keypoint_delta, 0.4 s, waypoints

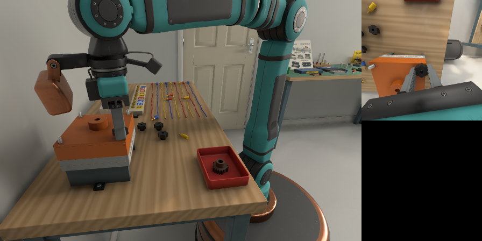R -134 206 369, 0 100 0, 37 0 -93, 29. Camera 349, 0 45 89, 100 1 0

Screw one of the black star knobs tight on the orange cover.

R500499500529501472473501529
